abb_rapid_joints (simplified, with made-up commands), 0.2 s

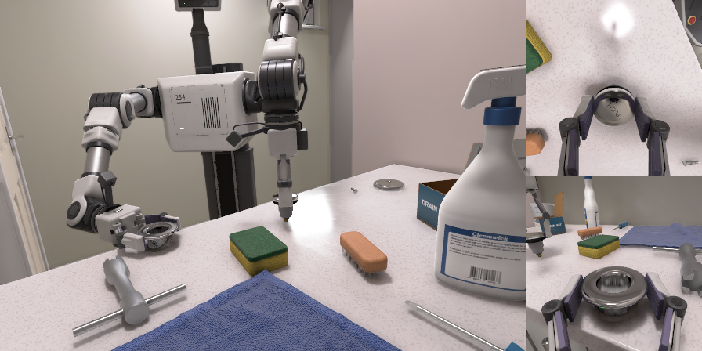R joints 94 -20 50 120 -66 37, 721 161 25, 31 95 0, 95 -31 -1, 71. L joints 135 17 88 -17 -46 100, 597 374 58, 0 1 -100, -99 -17 0, 48. Torso joints 641. Camera 1187 478 262, -94 -23 -26, -22 97 -6
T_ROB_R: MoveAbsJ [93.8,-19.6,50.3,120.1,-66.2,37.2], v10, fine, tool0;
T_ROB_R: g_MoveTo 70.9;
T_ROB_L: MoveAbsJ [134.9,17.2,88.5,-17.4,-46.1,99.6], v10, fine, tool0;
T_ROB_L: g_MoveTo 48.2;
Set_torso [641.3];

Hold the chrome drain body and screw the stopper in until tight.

T_ROB_R: MoveAbsJ [93.8,-19.6,50.5,120.2,-66.3,37.1], v10, fine, tool0;
T_ROB_R: g_MoveTo 61.1;
T_ROB_L: MoveAbsJ [137.5,16.6,87.5,-16.5,-49.7,101.4], v150, fine, tool0;
T_ROB_L: g_MoveTo 38.4;
